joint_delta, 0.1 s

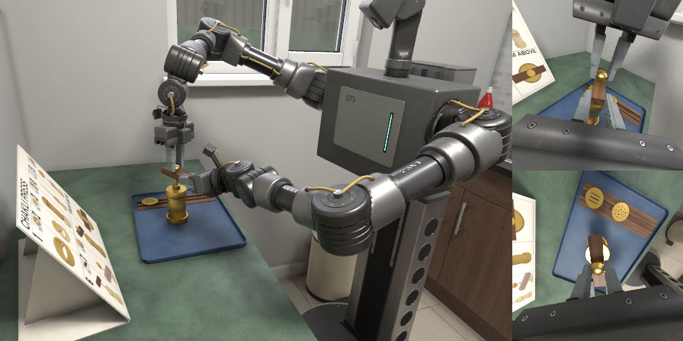R joints 118 34 -120 98 -73 21 33, 548 -290 182, 1 0 -100, -88 -47 -1, 23. L joints 73 3 -94 91 -7 -23 -102, 530 -244 157, 34 -89 -29, -93 -36 0, 23. Torso joints 669. Camera 867 647 577, -49 -78 -38, -86 51 5

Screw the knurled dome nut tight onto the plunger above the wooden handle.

R495501500497500500841491 L501497500496498502501490
